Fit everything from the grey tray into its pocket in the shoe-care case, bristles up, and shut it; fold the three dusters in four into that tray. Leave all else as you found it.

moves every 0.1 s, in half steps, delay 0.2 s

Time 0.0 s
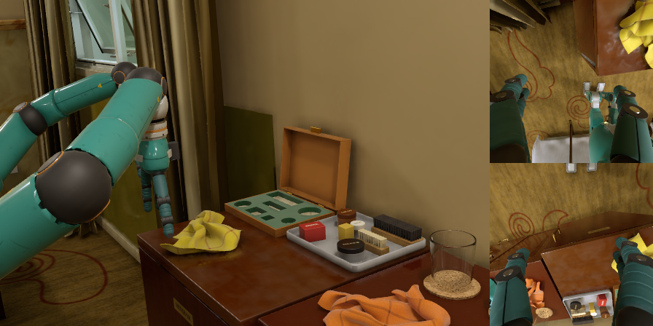C516 R454590488500600500469500595126t500425646i512574647m488574647e440553417 L422595601501600500531500405126t500575645i512426647m488426647e352562614

hold
L494504500
L487508501500500497500
L473518504502500493500e467526518
L457528505504500490500
L445536506503500489500
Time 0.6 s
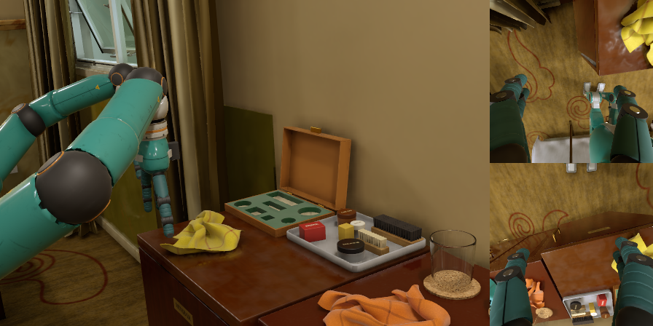C516 R454591488500600500469500595126t500425646i512574647m488574647e440554417 L420596601502600500531499405126t500575645i512426647m488426647e350563614

L438538507504500487500
L436540509504500487500
L436542506503500486500
L435542507503500486500
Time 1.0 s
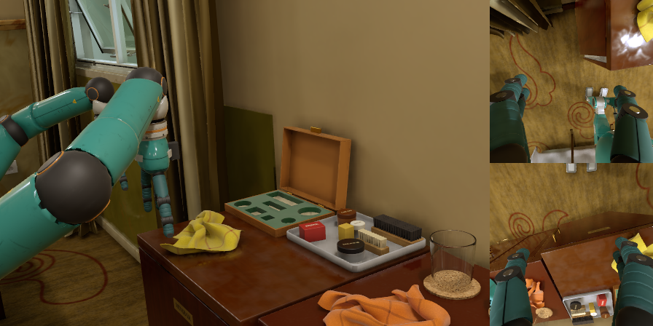C516 R454590488500600500469500595126t500425646i512574647m488574647e440553417 L408604603511599504531500405126t500575645i512426647m488426647e336570619

L435542507504498487500e404534490
L438540507504498487500e404530481
L436542509504500487500e404534473
L438540507504500487500e406544469
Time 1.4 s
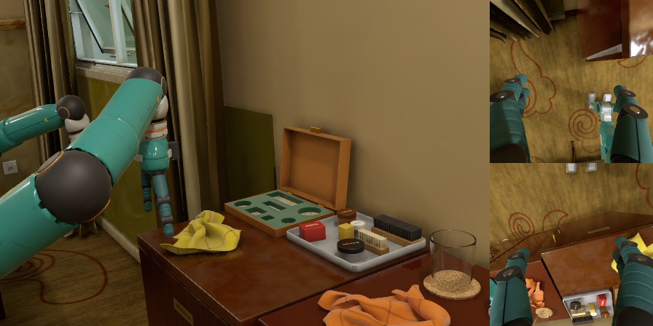C516 R454590488500600500469500595126t500425646i512574647m488574647e440553417 L394613604521597507532500405126t500575645i512426647m488426647e316579618

L442536506503500489500
L455530505503500492500
L470520504503500494500
L484510501500500497500
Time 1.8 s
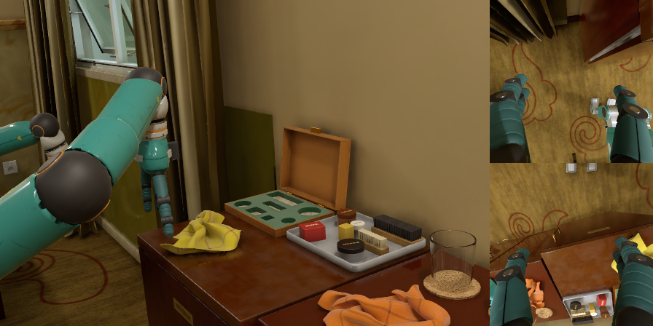C516 R454590488500600500469500595126t500425646i512574647m488574647e440554417 L383620605530595510532500405126t500575645i512426647m488426647e295587612

hold
hold
L500500500
B504500502
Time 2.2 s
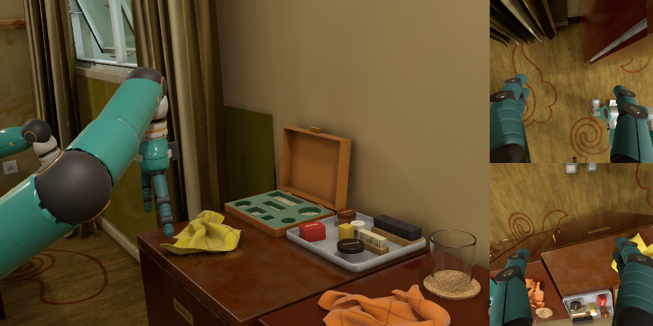C516 R454590488500600500469500595126t500425646i512574647m488574647e440554417 L379623606532594511532500405126t500575645i512426647m488426647e289590608

B516501506
B531503512
B545504517
B553504521
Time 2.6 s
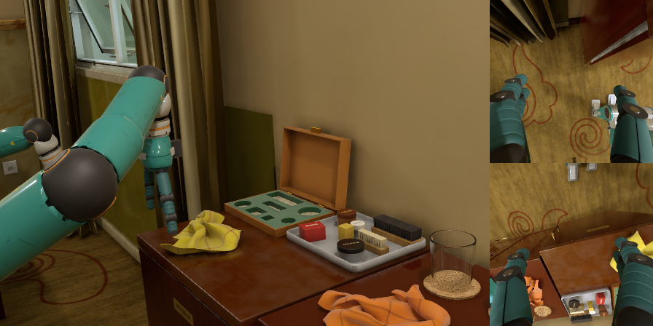C516 R457590490501600500467500595126t500425646i512574647m488574647e443553419 L380623608533594511533500406126t500575645i512426647m488426647e290590608

B557505522
B556505522
B551504520
B541503517
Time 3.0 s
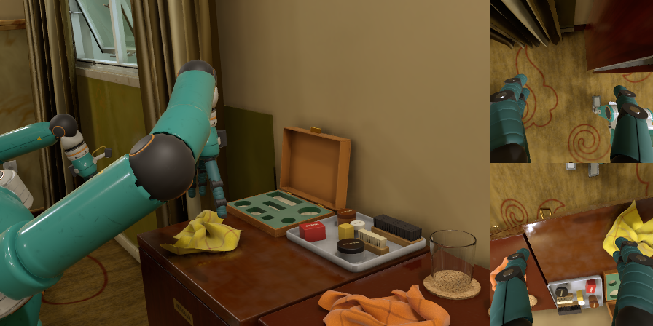C516 R478590508500600500462500592126t500425646i512574647m488574647e466554435 L394623620531594513539500408126t500575645i512426647m488426647e302590615

B527502511
B511501505
hold
B499500500
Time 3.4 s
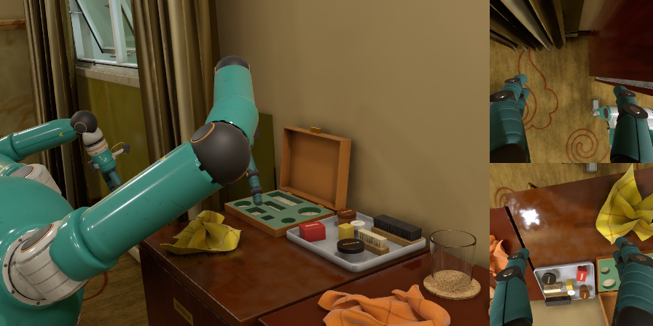C516 R491591521500600500458500591126t500425646i512574647m488574647e485554449 L403624630531594514543500410126t500575645i512426647m488426647e312590621

B501500500
B504500501
B505501502
B506501502
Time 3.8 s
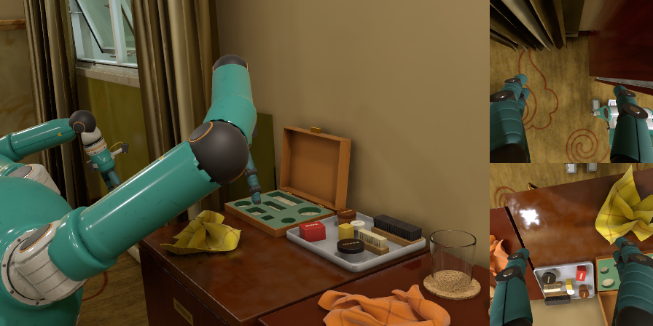C516 R491590521500600500458500591126t500425646i512574647m488574647e485553450 L402623630531594514543500410126t500575645i512426647m488426647e312590621

B506500502
B507500503
B508501503
B508501503
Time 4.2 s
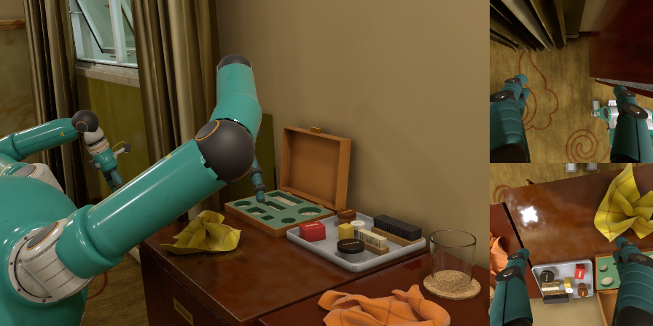C516 R493590523500600500457500590126t500425646i512574647m488574647e487554451 L403623631531594515544500410126t500575645i512426647m488426647e314590622

B508500503
B509500504
B510501504
B510501504
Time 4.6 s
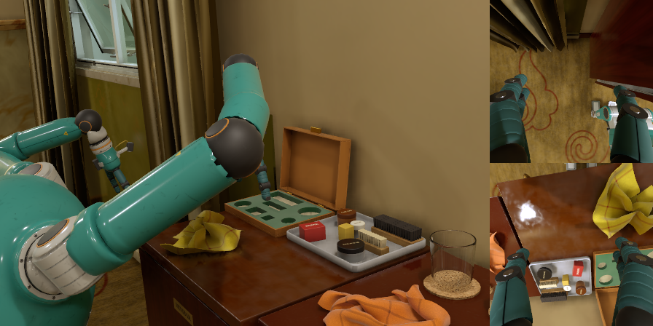C516 R495590526500600500456500590126t500425646i512574647m488574647e491554454 L405623633531594515544500410126t500575645i512426647m488426647e316590623

B510501504
B511501504
B511501504
B511501504
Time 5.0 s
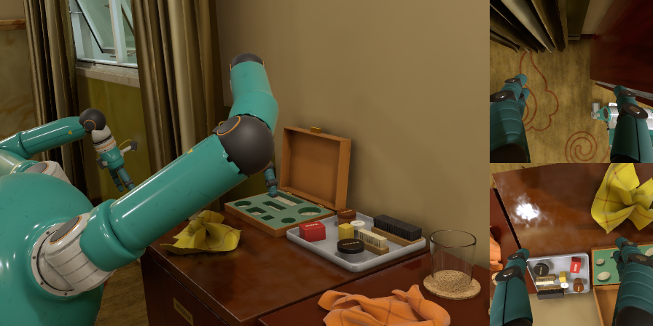C516 R499590530500600500455500589126t500425646i512574647m488574647e495554458 L407623636530594515546500411126t500575645i512426647m488426647e318590624

B511500504
B511500504
B510501505
B510501505
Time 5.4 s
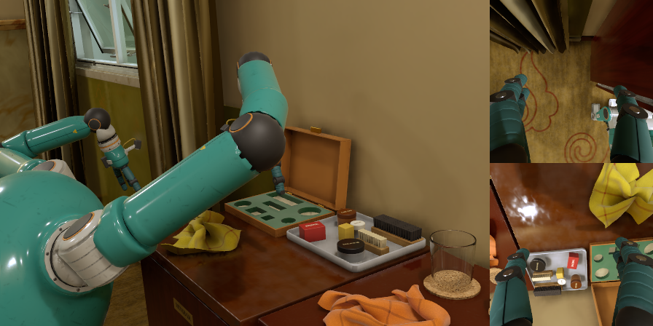C516 R502590533500600500454500589126t500425646i512574647m488574647e499554462 L409623638530594516546500411126t500575645i512426647m488426647e320590626

B510501504
B510501503
B509501503
B509500504
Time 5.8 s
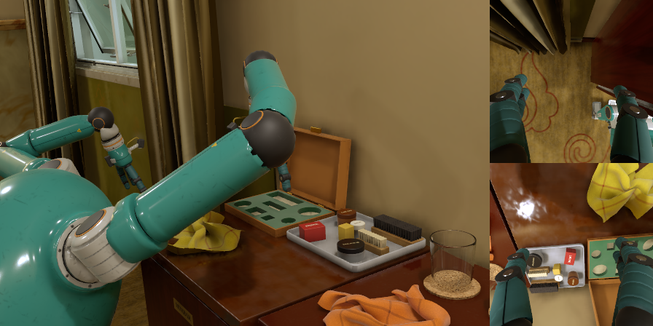C516 R506590538500600500453500588126t500425646i512574647m488574647e504554466 L412623642530594516548500412126t500575645i512426647m488426647e323590628

B508500504
B507500503
B506501502
B506501502
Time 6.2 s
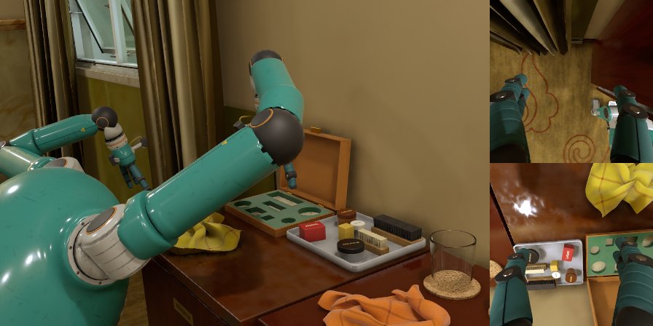C516 R509591541500600500452500588126t500425646i512574647m488574647e507554469 L414623644530594516549500413126t500575645i512426647m488426647e325590629

B505500502
B504500502
B503500501
B502500501
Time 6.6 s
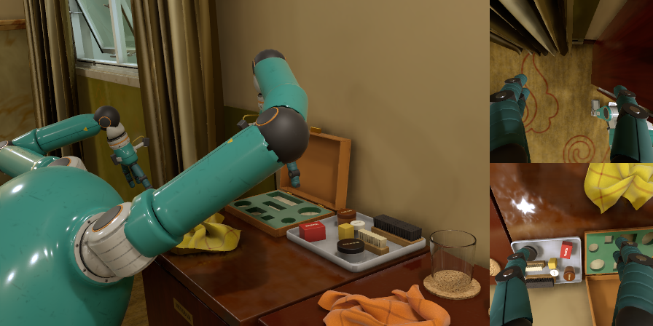C516 R511591543500600500451500587126t500425646i512574647m488574647e510554471 L415623645530594517549500413126t500575645i512426647m488426647e326590630

hold
hold
hold
hold
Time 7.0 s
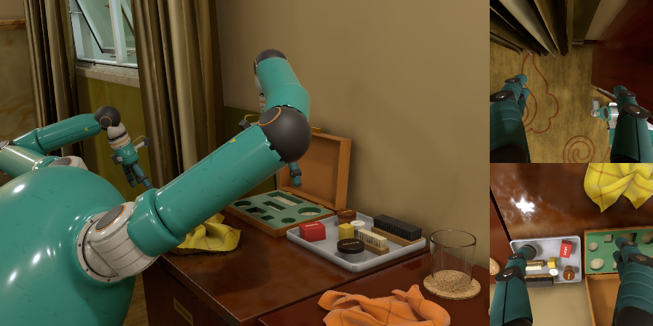C516 R511591544500600500451500587126t500425646i512574647m488574647e511554472 L415623646530594517549500413126t500575645i512426647m488426647e326590630

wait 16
R506502503500498500500t500506500i500494500m500494500
R514506506500494500500t500512500i500488500m500488500
R527512510500490500500t500511500i500489500m500489500
R537518515500486500500t500509499i500490499m500490499
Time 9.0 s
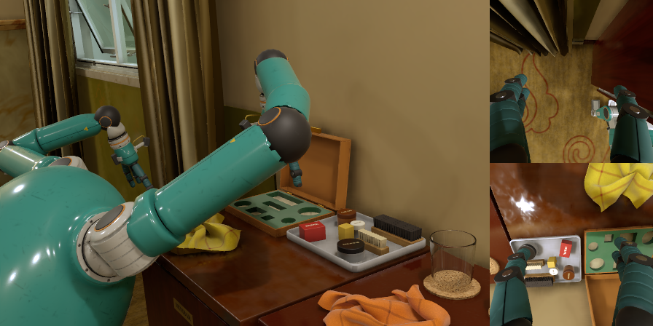C516 R512591544500600500450500587124t500429646i512570647m488570647e511554472 L415623646530594517549500413126t500575645i512426647m488426647e326590630

R545520518500484500500t500507500i500489500m500489500
R546520519500482500500t500506500i500489500m500489500
R548522521500482500500t500506500i500488500m500488500
R548522521500482500500t500507500i500489500m500489500e504512521
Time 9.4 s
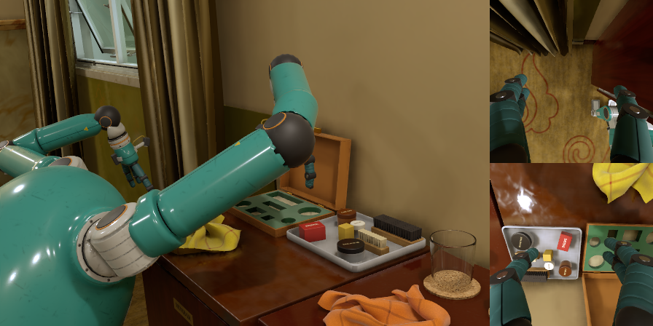C516 R520594547500600500441500581097t500441646i512555647m488555647e512557476 L415623646530594517549500413126t500575645i512426647m488426647e326590630

R549522519501482499500t500507500i500489500m500489500
R548520518501482499500t500508500i500495500m500495500
R546522519501482499500t500509500i500495500m500495500
R548520521500482497500t500509500
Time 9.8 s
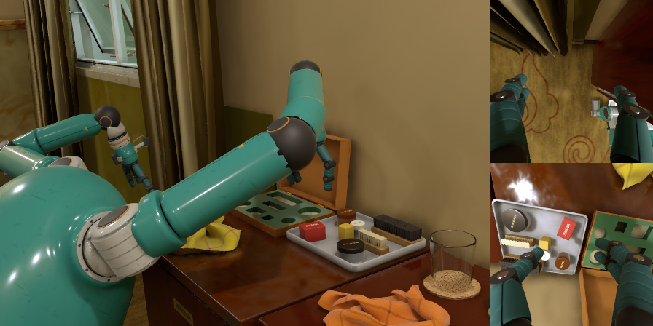C516 R530599552500600500431500572076t500449646i512542647m488542647e514560481 L415623646530594517549500413126t500575645i512426647m488426647e326590630

R548522521499482499500t500500499i500497500m500497500
R548522521500482500500t500511499i500488499m500488499
R545522518500484500500t500502500i500498500m500498500
R541522516501486499500t500514499i500493499m500493499
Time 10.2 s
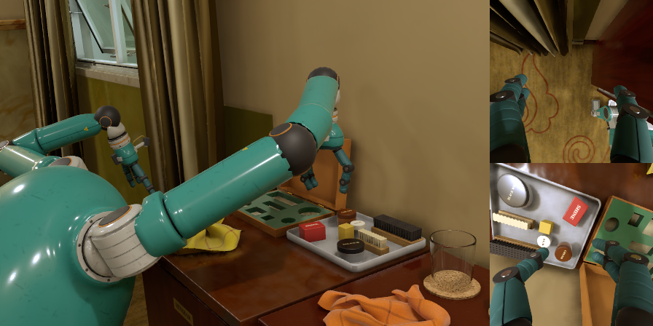C516 R541604556500600500422500562066t500456645i512539647m488539647e515564488 L415623646530594517549500413126t500575645i512426647m488426647e326590630

R532524516501488499500t500499500i500506500m500506500
R525524515500490497500
R518524510500490497500
R515524507500492500500e498506513
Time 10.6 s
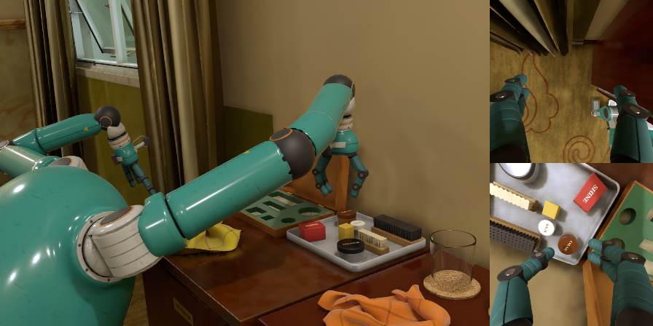C516 R549609559500600500416500554054t500464645i512535646m488535646e514568495 L415623646530594517549500413126t500575645i512426647m488426647e326590630

R511516506500496500500
R506508506
R503506503500498500500
hold
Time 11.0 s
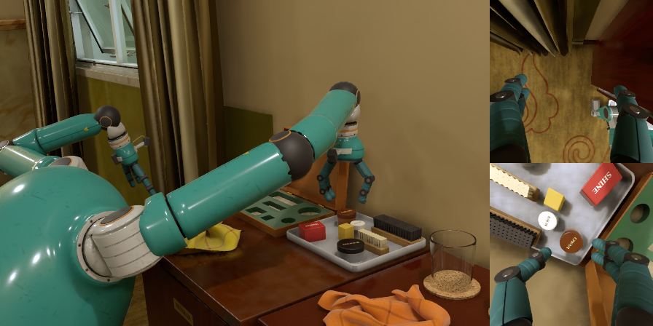C516 R552613561500600500413500550061t500461645i512539646m488539646e514570498 L415623646530594517549500413126t500575645i512426647m488426647e326590630

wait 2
R500502500
R500508500
R500516500
R499522499
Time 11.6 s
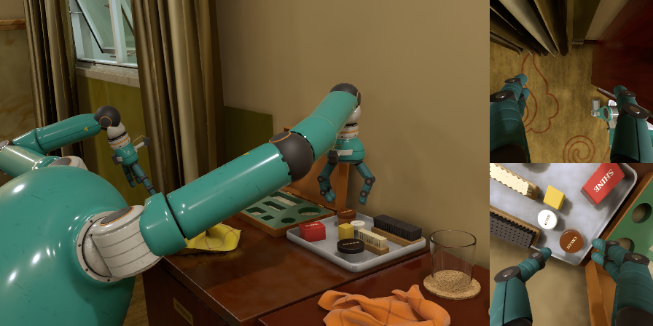C516 R552614561500600500413500549061t500461645i512539646m488539646e514570499 L415623646530594517549500413126t500575645i512426647m488426647e326590630

R499528499
R500530500
R500528500
R500524500
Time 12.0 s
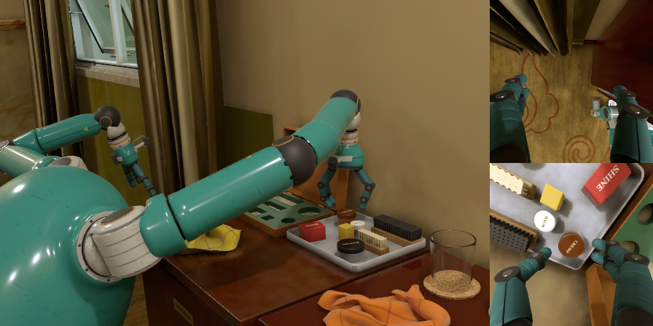C516 R552618561500600500413500549061t500461645i512539646m488539646e515572497 L415623646530594517549500413126t500575645i512426647m488426647e326590630

R500518500
R500510500
R500506500
hold
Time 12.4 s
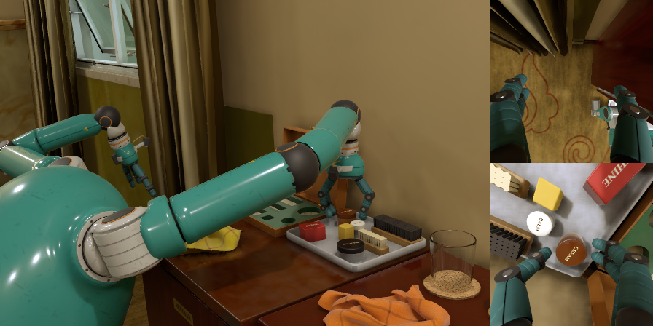C516 R552623561500600500413500549061t500461645i512539646m488539646e516575496 L415623646530594517549500413126t500575645i512426647m488426647e326590630

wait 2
Rt500505500i500495500m500495500
hold
Rt500505500i500495500m500495500
Rt500505500i500495500m500495500
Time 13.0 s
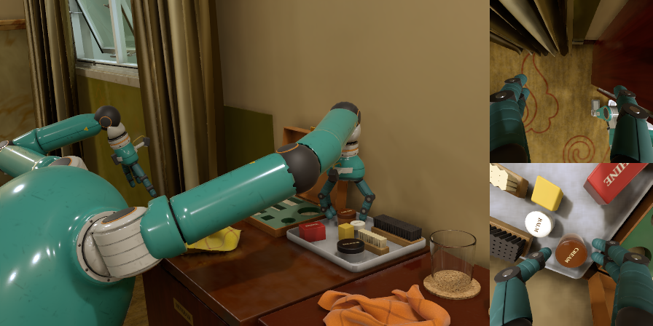C516 R552624561500600500413500549060t500461645i512538646m488538646e517575496 L415623646530594517549500413126t500575645i512426647m488426647e326590630

Rt500505500i500495500m500495500
Rt500505500i500495500m500495500
Rt500505500i500495500m500495500
Rt500505500i500495500m500495500
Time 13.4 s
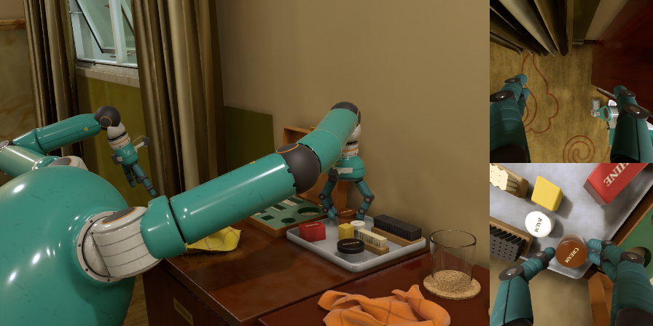C516 R552624561500600500413500549047t500468645i512532647m488532647e517575496 L415623646530594517549500413126t500575645i512426647m488426647e326590630

Rt500499500i500495500m500495500
Rt500503499i500498499m500498499
Rt500509498i500495499m500495499
Rt500515496i500492498m500492498
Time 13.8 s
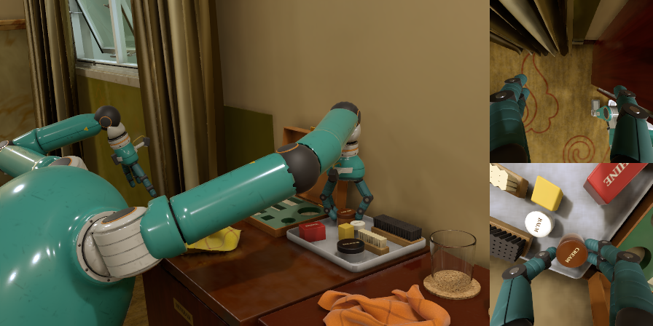C516 R552624561500600500413500549041t500470646i512528647m488528647e517575496 L415623646530594517549500413126t500575645i512426647m488426647e326590630

Ri500491498m500491498
Rt500514496i500490497m500490497
hold
Rm500490498
Ri500490498
R500496500
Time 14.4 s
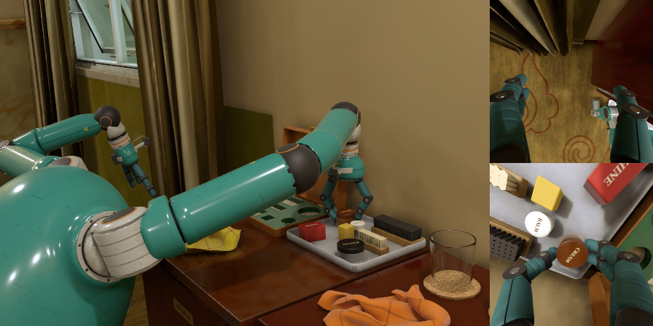C516 R552624561500600500413500549038t500472645i512527646m488527646e517575496 L415623646530594517549500413126t500575645i512426647m488426647e326590630

R500492500
R499482501
R497472500
R494464503501502499500
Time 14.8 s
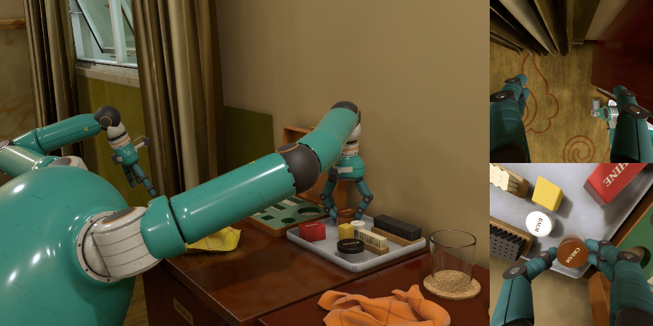C516 R552624561500600500413500549038t500472645i512528646m488527646e516575496 L415623646530594517549500413126t500575645i512426647m488426647e326590630

R487460507
R476460512500504500500
R461460521500506500500e487472512
R451468527500508500500e487474515
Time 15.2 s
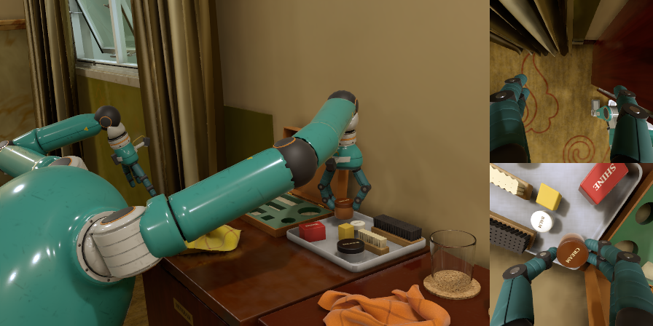C516 R550617562500600500413500550038t500472645i512528646m488527646e515572497 L415623646530594517549500413126t500575645i512426647m488426647e326590630

R448478533500510500500e487480518
R446490539499512501500
R444498540499512501500
R443502541500512500500
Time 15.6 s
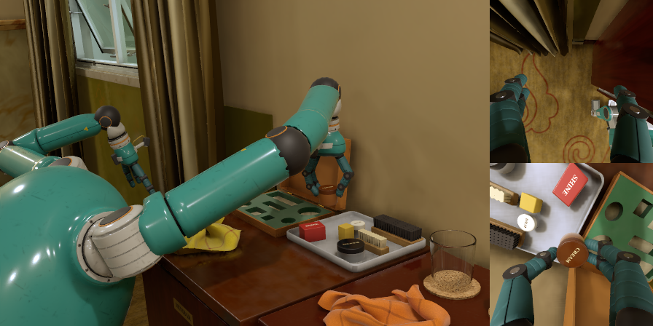C516 R541610567501600501416500555038t500472645i512528646m488527646e513567500 L415623646530594517549500413126t500575645i512426647m488426647e326590630

R443502541500514500500
R443502541501514501500
R443502541501514501500
R443502541500514500500e478490529
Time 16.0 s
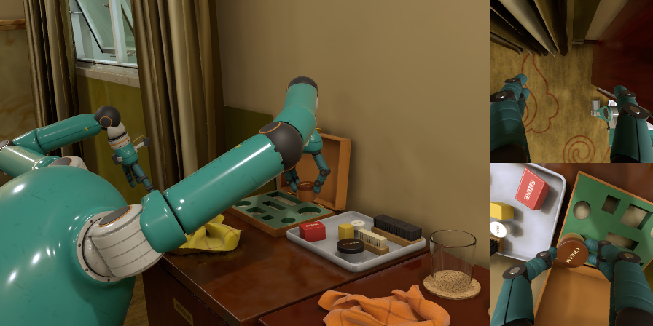C516 R529610576500600500422500563038t500472645i512528646m488527646e510566505 L415623646530594517549500413126t500575645i512426647m488426647e326590630

R441502543500514500500
R443502541500512500500
R446502541500512500500
R444502543500514500500
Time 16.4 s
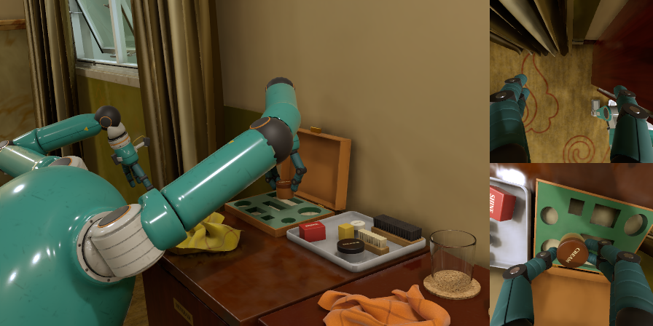C516 R518610584500600500428500570038t500472645i512528646m488527646e505565512 L415623646530594517549500413126t500575645i512426647m488426647e326590630

R443502541501514501500
R444504540501514501500
R448504539500514500500e465496536
R451508536500512500500e467496535
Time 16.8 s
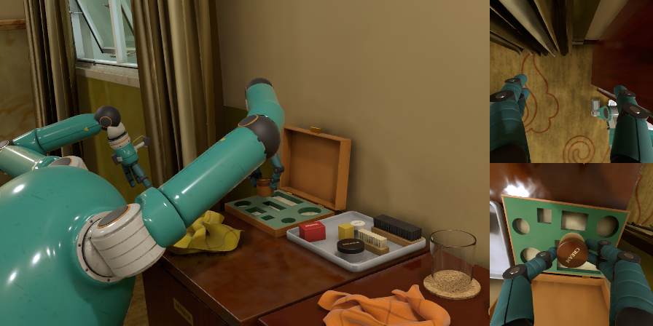C516 R504611594500600500436500577038t500472645i512528646m488527646e500565521 L415623646530594517549500413126t500575645i512426647m488426647e326590630

R458512532501512499500
R466518525500512500500
R474520519500510500500
R483520514501508501500
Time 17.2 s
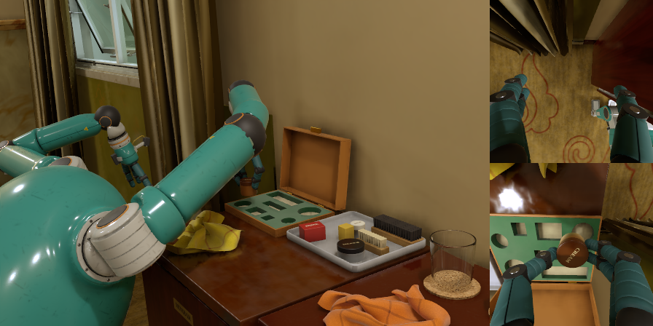C516 R493612602501600500444500583038t500472645i512528646m488527646e493565528 L415623646530594517549500413126t500575645i512426647m488426647e326590630

R491520508
R496516504
R499510501
R500504500
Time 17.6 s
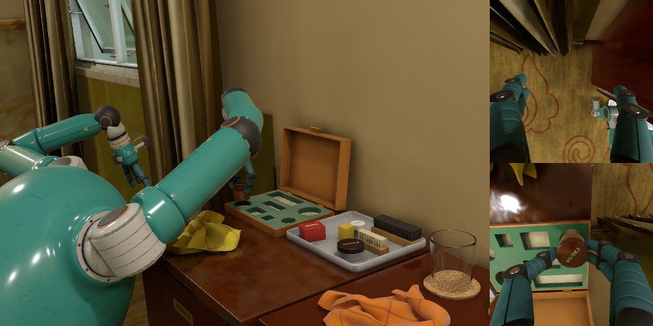C516 R489617605500600501449499586038t500472645i512528646m488527646e491567531 L415623646530594517549500413126t500575645i512426647m488426647e326590630

hold
hold
R500502500
R501502499
R501504499
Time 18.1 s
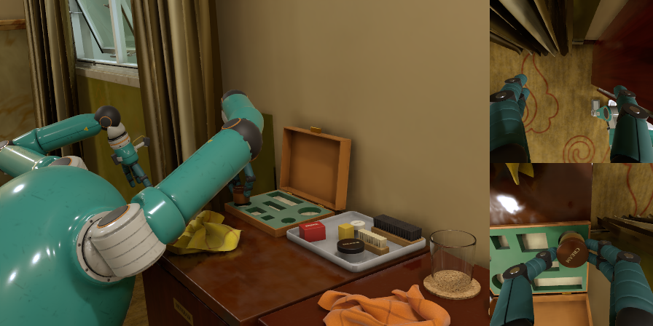C516 R489618605500600501449499586038t500472645i512528646m488527646e492568531 L415623646530594517549500413126t500575645i512426647m488426647e326590630

R500508497
R500510497499500499500
R500510500
R499510501
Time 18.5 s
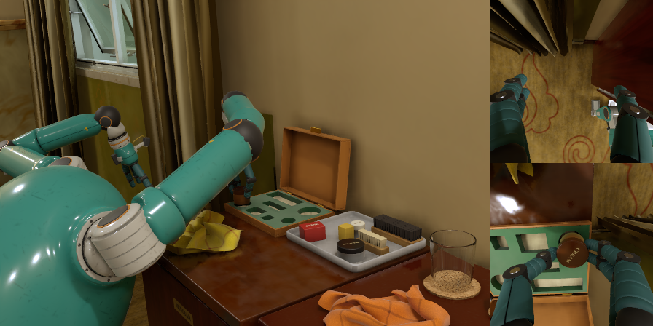C516 R489619605500600501449499586038t500472645i512528646m488527646e492568530 L415623646530594517549500413126t500575645i512426647m488426647e326590630

R500510500
R501508499
R500508500
R500508500
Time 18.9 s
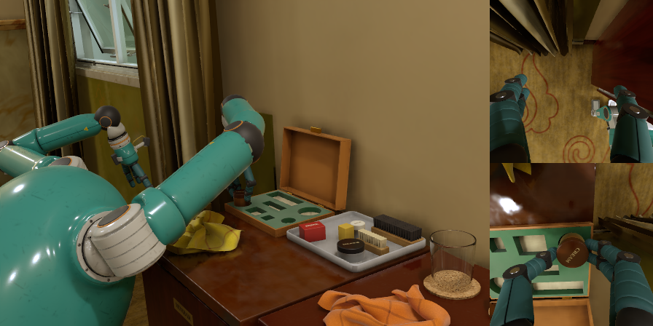C516 R489622605501600500449500586038t500472645i512528646m488527646e493569531 L415623646530594517549500413126t500575645i512426647m488426647e326590630

R500506500
R500504500
hold
R500502500
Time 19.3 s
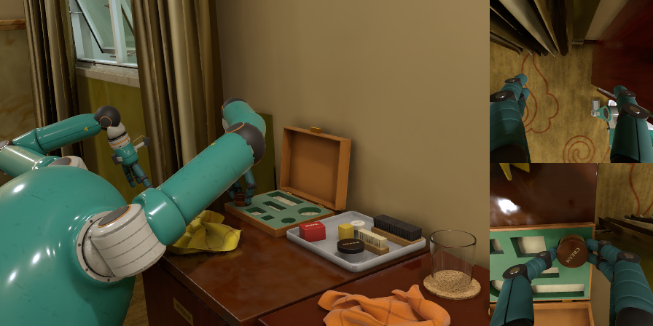C516 R489623605501600500449500586038t500472645i512528646m488527646e493570530 L415623646530594517549500413126t500575645i512426647m488426647e326590630

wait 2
Rt500507499i500495499m500495499
Rt500499500i500499500m500499500
Rt500498500i500502500m500502500
Rt500498500i500503500m500503500
R500502500t500497500i500504500m500504500
Rt500493500i500507500m500507500
Ri500505500
Rm500504500
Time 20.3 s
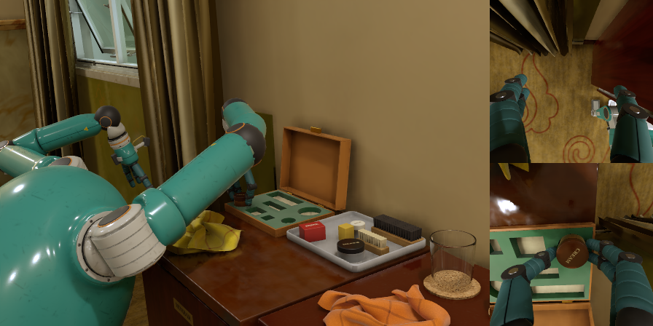C516 R489624605501600500449500586044t500470645i512531646m488530647e493571530 L415623646530594517549500413126t500575645i512426647m488426647e326590630

hold
Ri500501500
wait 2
R500496500t500491500i500509500m500508500
R500490500m500509500
R500478500t500492500i500508500
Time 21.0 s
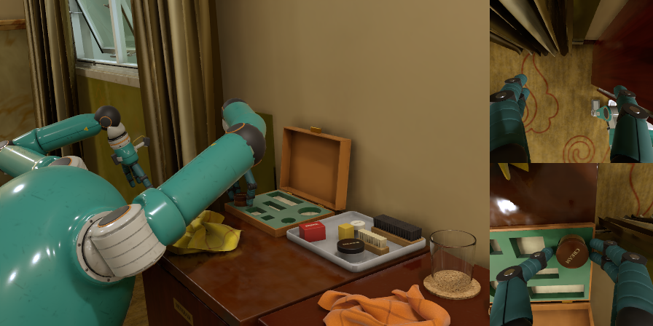C516 R489624605501600500449500586055t500463645i512536646m488536647e493571530 L415623646530594517549500413126t500575645i512426647m488426647e326590630

R500468497e492480497
R506462492e494476494
R513460482e505476482
R523462464
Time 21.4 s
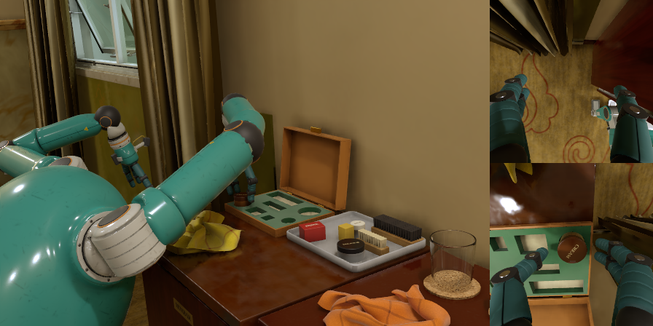C516 R489620605501600500449500586073t500454645i512544646m488544647e492568530 L415623646530594517549500413126t500575645i512426647m488426647e326590630

R536464445
R545474434
R548484429
R549494425e545490423
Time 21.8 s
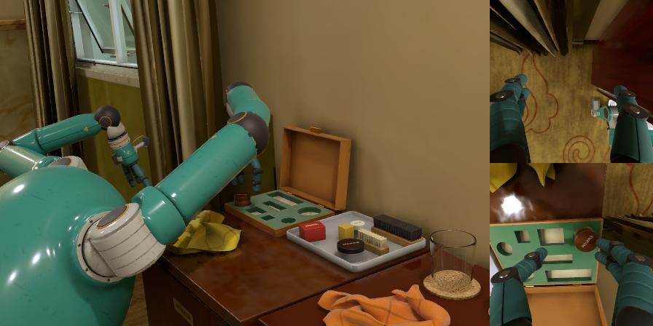C516 R494611597501600500449500586074t500454645i512545646m488544646e497563523 L415623646530594517549500413126t500575645i512426647m488426647e326590630

R551498423e540490423
R552500422
R551502423
R552500422
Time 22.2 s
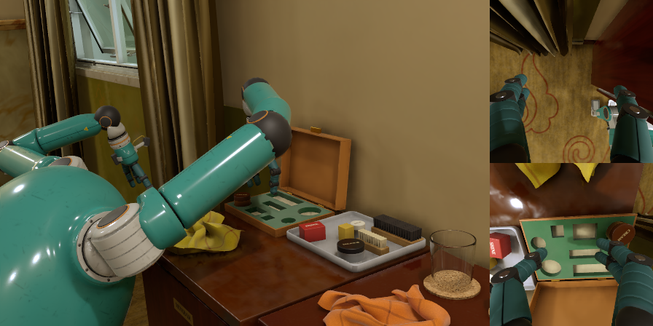C516 R503609584501600501449500586074t500454645i512545646m488544646e506561507 L415623646530594517549500413126t500575645i512426647m488426647e326590630

R551500423
R551502423e518504427
R551502423e513502427
R552500422e510504427
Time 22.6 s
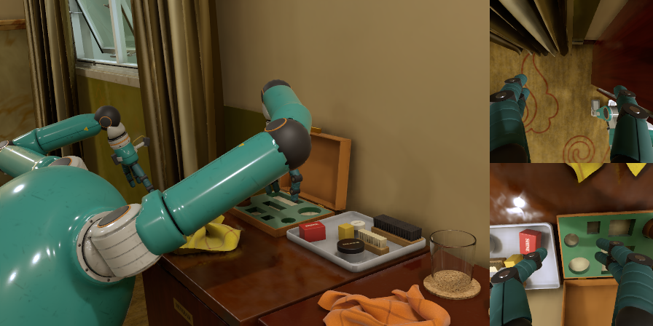C516 R515609567501600501449500586074t500454645i512545646m488544646e513563491 L415623646530594517549500413126t500575645i512426647m488426647e326590630

R552502422499500501500e508510431
R551502423e504510432
R551502423e501510435
R549500425500500500500e498508438
